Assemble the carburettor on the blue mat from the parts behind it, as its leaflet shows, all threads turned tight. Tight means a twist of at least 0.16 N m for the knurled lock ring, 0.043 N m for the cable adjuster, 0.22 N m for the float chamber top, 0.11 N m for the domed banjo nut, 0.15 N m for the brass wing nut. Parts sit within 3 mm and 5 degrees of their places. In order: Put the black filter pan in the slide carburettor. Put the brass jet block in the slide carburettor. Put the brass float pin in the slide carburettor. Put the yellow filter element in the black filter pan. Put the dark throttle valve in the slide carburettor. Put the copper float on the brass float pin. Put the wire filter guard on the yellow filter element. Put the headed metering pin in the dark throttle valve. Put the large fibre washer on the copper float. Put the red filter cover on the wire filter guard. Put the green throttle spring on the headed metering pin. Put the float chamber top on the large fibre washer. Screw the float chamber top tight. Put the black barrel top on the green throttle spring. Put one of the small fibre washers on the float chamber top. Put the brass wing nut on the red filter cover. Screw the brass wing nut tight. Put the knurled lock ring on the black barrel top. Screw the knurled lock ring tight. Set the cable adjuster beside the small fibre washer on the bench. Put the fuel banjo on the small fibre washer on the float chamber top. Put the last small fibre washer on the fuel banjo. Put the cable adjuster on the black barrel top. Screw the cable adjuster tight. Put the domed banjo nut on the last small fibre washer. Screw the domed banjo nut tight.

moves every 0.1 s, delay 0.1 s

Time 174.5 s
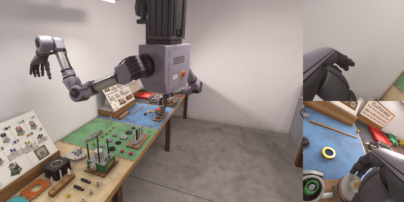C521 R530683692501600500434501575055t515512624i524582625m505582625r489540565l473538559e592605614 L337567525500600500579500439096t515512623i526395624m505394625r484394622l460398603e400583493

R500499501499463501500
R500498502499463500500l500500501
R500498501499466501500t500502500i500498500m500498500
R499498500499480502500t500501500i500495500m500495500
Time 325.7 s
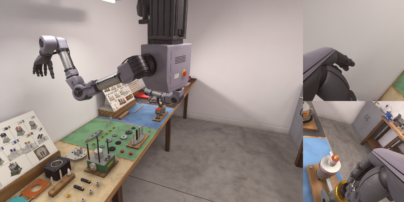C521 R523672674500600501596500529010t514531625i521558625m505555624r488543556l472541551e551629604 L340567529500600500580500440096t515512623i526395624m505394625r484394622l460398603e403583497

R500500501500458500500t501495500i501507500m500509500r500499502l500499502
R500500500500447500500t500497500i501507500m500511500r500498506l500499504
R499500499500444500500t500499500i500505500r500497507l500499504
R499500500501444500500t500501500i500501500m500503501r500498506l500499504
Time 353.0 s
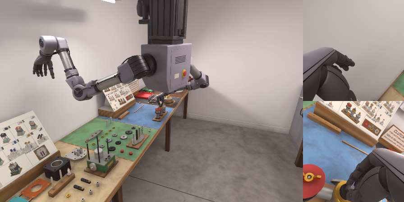C521 R522672675501600499433501575005t511532624i521554625m505552623r488542557l473538553e602605610 L340567529500600500580500440096t515512623i526395624m505394625r484394622l460398603e403584497

R500500504501555500500
R501500503501556500500t510521493m500499500l500501499
R502500503501556499500
R501500502501556499500t512521493i499491496m500499499l500501499
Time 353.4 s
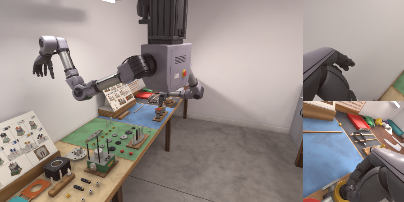C521 R524672676500600499506501600005t510532624i521554625m505551622r488543556l472539551e583623598 L340567529500600500580500440096t515512623i526395624m505394625r484394622l460398603e403584497

R498500501501547499500t506521494m500498499
R497499502501525500500
hold
Rt511519494i499491497l500501500
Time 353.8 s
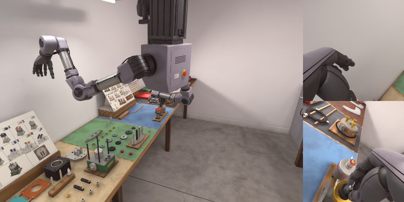C521 R524672675499600499555501584001t507535624i521553625m505549622r488543556l472540551e569628597 L340567529500600500580500440096t515512623i526395624m505394625r484394622l460398603e403584497

hold
R498499503501501500500t506511497i500495498
R497500501501503500500t500501500i500500499l500499500
R496500500500504500500t500499500i500501500m500501500
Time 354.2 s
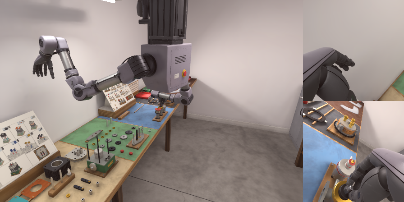C521 R524672675500600500556500583002t506535624i521554625m505549622r488543556l472540551e568628597 L340567529500600500580500440096t515512623i526395624m505394625r484394622l460398603e403584497

R496500499500504500500t501499500i500501500
R496500498500503500500t501499500m500502500
R497500498500503500500t501499500i500501500
R498500500500494500500t500495500i500503499m500504500
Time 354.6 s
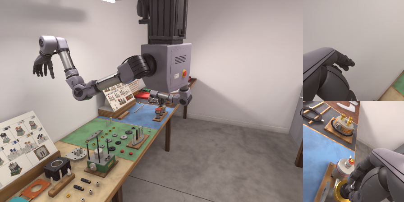C521 R523672674500600500560500580007t506533624i521557626m505552622r488543556l472540551e566629596 L340567529500600500580500440096t515512623i526395624m505394625r484394622l460398603e403583497

R498501500500474500500t504494500i501509499m500511501r500498504l500499504
R498500500500457501500t506496500i501510499m500514502r500499505l500498506
R500500499500451500500t507499500i501506500m500511502r500500506l500499507
R501499500500449500500i500501501m500503502r500499506l500499505
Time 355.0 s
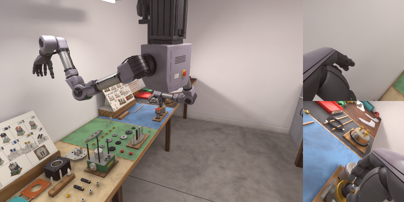C521 R523672674500600500513500599023t512528624i522566624m505566624r488541561l473538556e582624596 L340567529500600500580500440096t515512623i526395624m505394625r484394622l460398603e403583497

R500500500500449501500
R500500499499451501500t501500501r500499503
R500500499499450501500
R500499499500451501500
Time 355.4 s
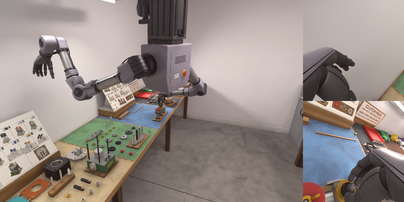C521 R522672674501600500443501582022t514528625i522565625m505565625r489540566l473537559e602606608 L340567529500600500580500440096t515512623i526395624m505394625r484394622l460398603e403583497

R500499500500454501500t501501500
R500499500500460501500t501503500i500498500m500498500
R500499501500477501500t501506500i499494500m500495500
Rt500506500m500495500
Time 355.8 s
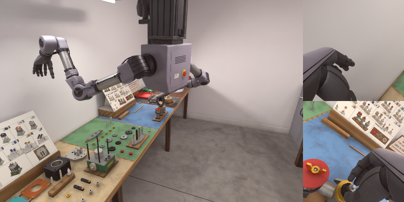C521 R522672674500600501409500542017t515531625i522563626m505563625r489540566l473537559e606592621 L340567529500600500580500440096t515512623i526395624m505394625r484394622l460398603e403583497

R501501499499502500500t500506500i499494500m500495500
R500500501500504500500t500500499i499494500m500495500
R498500501500504500500i499494500m500495500
R497500501500503500500i500499499m500494499
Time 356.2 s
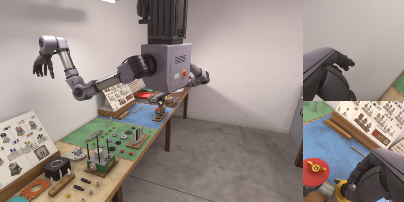C521 R522672674500600500411500545010t515532625i521556626m505557626r489540566l473537559e606593620 L340567529500600500580500440096t515512623i526395624m505394625r484394622l460398603e403583497

R497500502500503500500t500502499i500497499m500499499
R497500503500506500500t501510498i500496499m500498499r500500499
R498500503500519500500t502517496i499492498m500496498r500500497l500500498
R499500503500532500500t502518495i499493497m500495497
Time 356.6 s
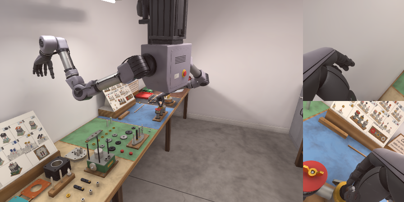C521 R522672675500600500418500557009t515530625i521554626m505554624r489540565l473537559e604597617 L340567529500600500580500440096t515512623i526395624m505394625r484394622l460398603e403583497

R500500503500539500500t502520494i499492497m500496498r500500497l500500497
R500500503501540500500t504521493m500497498r500500497
R500500503501533500500i499492497m500498499l500500498
R499499503501524500500r500500497l500500498
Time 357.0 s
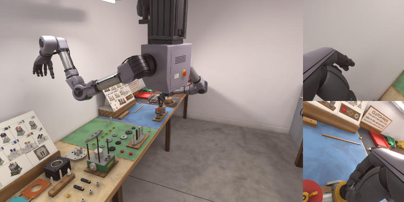C521 R522672675500600499459500591006t511531624i521552625m505552623r489540561l473537556e598611605 L340567529500600500580500440096t515512623i526395624m505394625r484394622l460398603e403584497

R500499503501520500500t508520494l500500498
R500500502501519500500r500501497l500501498
R500500502500519500500
R500499502500519500500t510521494r500501498l500501498
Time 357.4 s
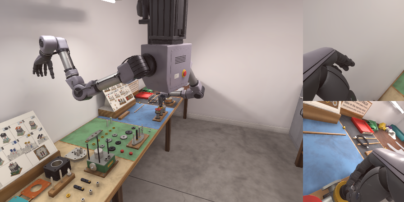C521 R523672675499600500486500599006t510531624i521552625m505552623r488541558l473538553e591617600 L340567529500600500580500440096t515512623i526395624m505394625r484394622l460398603e403584497

R500499503500519499500
R500500503500520499500
R500500503501519500500r500501499l500501499
R500500502501519500500
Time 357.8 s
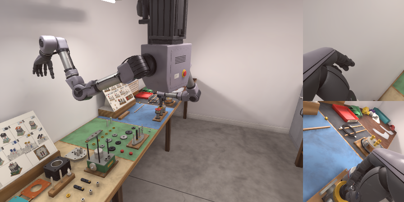C521 R523672676500600499513501599006t511531625i521553625m505551623r488542556l473539552e583623597 L340567529500600500580500440096t515512623i526395624m505394625r484394622l460398603e403584497

R500500502500520500500t511521493m500499500r500501499l500501499
R500500502500519500500
R500500502501519499500
R500500502501519499500
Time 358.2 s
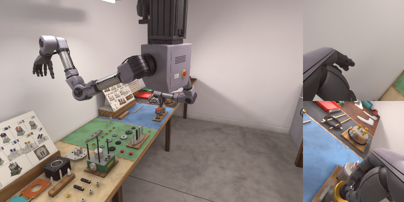C521 R523672675500600500540500592006t511531625i521553625m505551623r488543555l472540551e574627596 L340567529500600500580500440096t515512623i526395624m505394625r484394622l460398603e403584497

R501500503500519500500t512521493l500501500
R501500503500519500500
R501500502500520499500
R501500502500520499500
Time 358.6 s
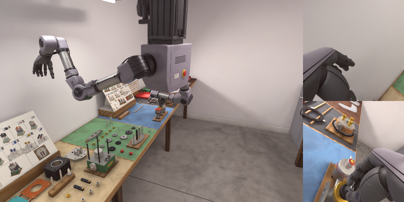C521 R524672675500600500564501577006t511531625i521553625m505551623r488543555l472541551e566629597 L340567529500600500580500440096t515512623i526395624m505394625r484394622l460398603e403584497

R501500502500520500500
R501500502501520500500
R502500502501520499500
R502500502500518499500
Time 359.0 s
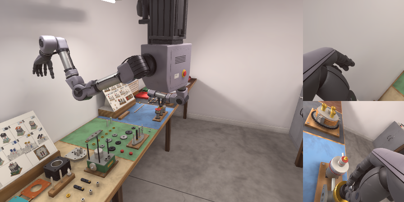C521 R524672675500600500583500557006t512531625i521553625m505551623r488543555l472541551e559629600 L340567529500600500580500440096t515512623i526395624m505394625r484394622l460398603e403584497

R502500502500512500500
Rt512522493i499491496m500501500
hold
R501500503500501499500
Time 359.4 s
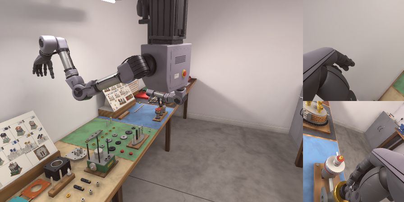C521 R524672675499600500588501548007t512531625i521553625m505552623r488543555l472541551e557629601 L340567529500600500580500440096t515512623i526395624m505394625r484394622l460398603e403584497

hold
Rm500497499
Rt509516495i499493497
Rt503506499i500498499m500499500
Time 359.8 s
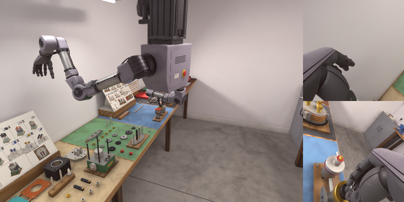C521 R524672675500600500588500548006t512531625i521553625m505551623r488543555l472541551e556629601 L340567529500600500580500440096t515512623i526395624m505394625r484394622l460398603e403583497

Rt500499500i500501500m500502500
hold
Rt501500500i500501500m500503500
Ri500502500
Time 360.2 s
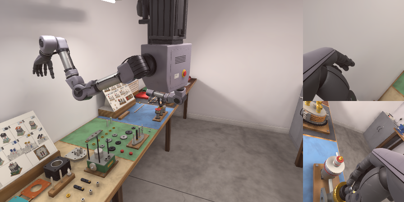C521 R524672675500600500588500547011t510528625i521554625m505553623r488543555l472541551e556629602 L340567529500600500580500440096t515512623i526395624m505394625r484394622l460398603e403583497

Rt502499499i500504500m500504500
Rt503498499
hold
hold
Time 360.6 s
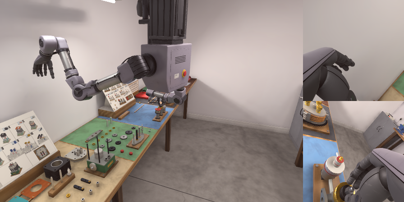C521 R524672675500600500588500547017t513525624i521558625m505557623r488543555l472541551e556629602 L340567529500600500580500440096t515512623i526395624m505394625r484394622l460398603e403583497

R500498500t501501500
R500492500
R500485500500498500500
R500477500500488500500t500501500
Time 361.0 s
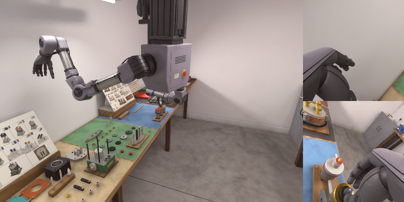C521 R524669675500600500588500548017t513526624i521558625m505557623r488543555l472541551e557629602 L340567529500600500580500440096t515512623i526395624m505394625r484394622l460398603e403583497

R501475500500480500500t500503500i500503500m500503501r500498504l500498503
R501484500500485500500t501505500i500504500m500504501r500497506l500499504
R500494500m500504501r500497507l500499504
R499500500500499500500t501503500m500502501r500499506l500499505
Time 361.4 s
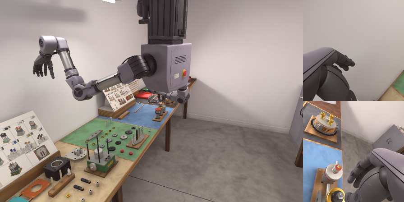C521 R524662675500600500576500564016t514530624i522562625m505560624r489540561l472539554e563628602 L340567529500600500580500440096t515512623i526395624m505394625r484394622l460398603e403583497

R500500500t501502500m500501501r500500504
Rr500501503l500499504
Rl500499502 B503494504
B507484510
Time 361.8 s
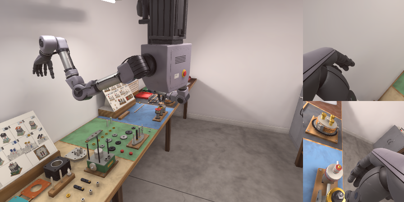C521 R524662676500600500576500565015t515532624i522562625m505561625r489540566l473538559e563628603 L340567529500600500580500440096t515512623i526395624m505394625r484394622l460398603e403583497

B513472517
B518461523
B522453528
B525446532
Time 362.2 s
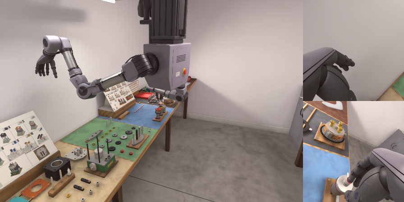C521 R518662692500600500572500570015t515532624i522562625m505561625r489540566l473537559e561628622 L343567534500600500584500446096t515512623i526395624m505394625r484394622l460398603e409584506

B526443534
B528441535
B527444534
B525447532
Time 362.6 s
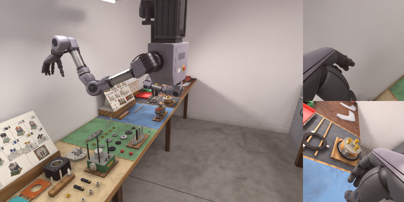C521 R505662718500600500564500577015t515532624i522562625m505561625r489540566l473537559e556628652 L348567543500600500589500454096t515512623i526395624m505394625r484394622l460398603e416584521

B522452529
B518460524
B514470518
B508482511
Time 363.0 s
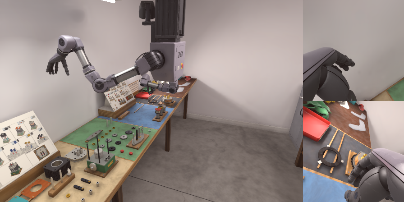C521 R495661736500600500558500581015t515532624i522562625m505561625r489540566l473537559e550628674 L352567549500600500592500461096t515512623i526395624m505394625r484394622l460398603e421584533

hold
hold
hold
hold
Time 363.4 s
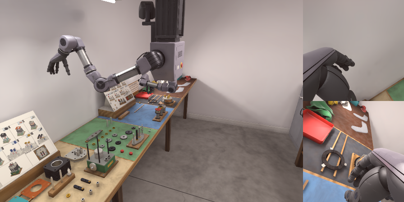C521 R494662737500600500558500582015t515532624i522562625m505561625r489540566l473537559e549628675 L352567549500600500592500462096t515512623i526395624m505394625r484394622l460398603e421584533

hold
R499500501500498500500t500499500i500501500m500502500
R494503507500491500500t500495500i500505500m500505500
R487507514500481500500t500494500i501506500m500507500
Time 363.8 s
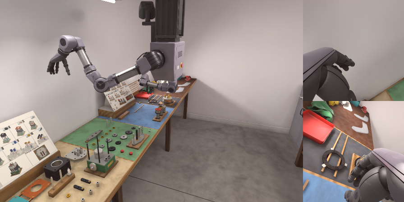C521 R493662738500600500553500585018t515530624i522563625m505563625r489540566l473537559e550628676 L352567549500600500592500462096t515512623i526395624m505394625r484394622l460398603e421583533

R479513522500469500500
R473519528500459500500
R470523532500455500500
R468526533500453501500
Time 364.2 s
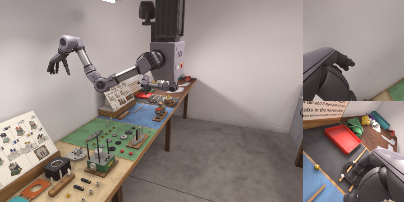C521 R482670749501600499501501600027t515526624i522568625m505569625r489540566l473537559e552625681 L352567549500600500592500462096t515512623i526395624m505394625r484394622l460398603e421583534

R468529533500451501500
R470533532500451501500
R475533527501458502500
R479533522501464502500
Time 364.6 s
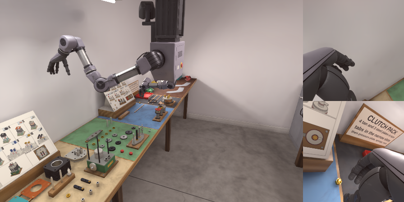C521 R470683762501600499438501578028t515526624i522568625m505569625r489540566l473537559e545621690 L352567549500600500592500462096t515512623i526395624m505394625r484394622l460398603e421584534

R485531516501472502500
R491527511501479501500
R496519505500488501500
R498509501500495501500
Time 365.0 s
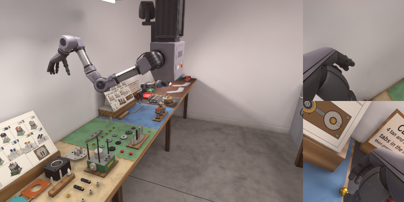C521 R465695767500600500416500554028t515526624i522568625m505569625r489540566l473537559e533617696 L352567549500600500592500462096t515512623i526395624m505394625r484394622l460398603e421584534

R500502500
hold
hold
R499507501500500499500
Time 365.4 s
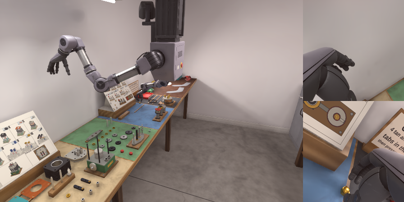C521 R465695767500600500416500553028t515526624i522568625m505569625r489540566l473537559e532617696 L352567549500600500592500462096t515512623i526395624m505394625r484394622l460398603e421584534

R499514500
R499514499
R500511500
hold
